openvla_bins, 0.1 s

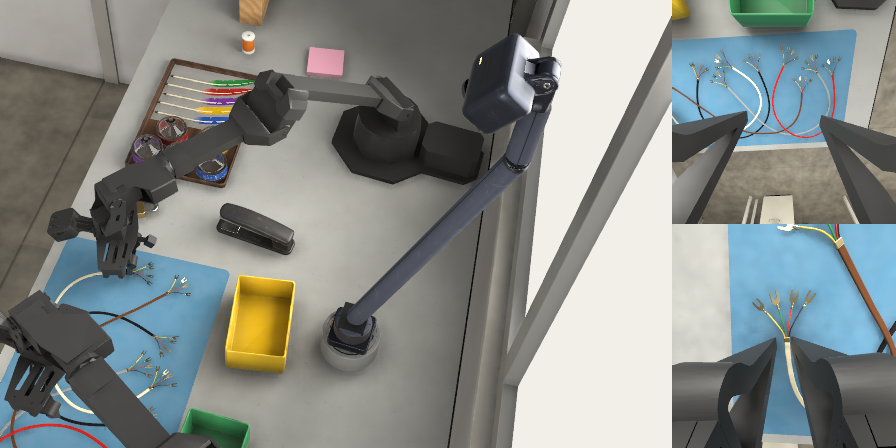R -370 77 1643, -4 60 80, -2 80 -60, 13. L -373 229 1273, -5 59 80, -31 75 -58, 66. Camera 2220, 8 -58 -81

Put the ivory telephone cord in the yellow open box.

128 128 128 128 127 128 0 128 128 128 128 128 128 255
